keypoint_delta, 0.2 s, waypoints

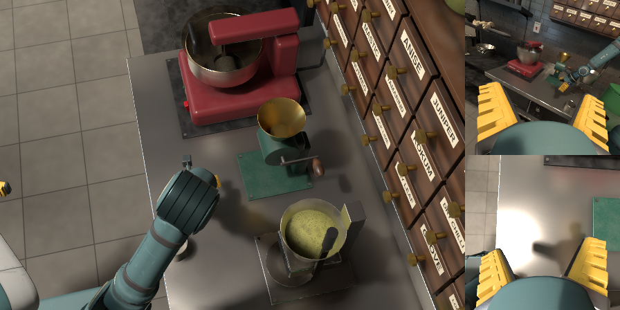R -105 1421 679, -8 89 46, 92 -12 38, 87. L -550 1200 634, 85 9 52, 53 -14 -84, 87. Camera 1529, 0 87 49, 100 0 0

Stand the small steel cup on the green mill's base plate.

R477498522493508434491536444 L500500500502499496498501504
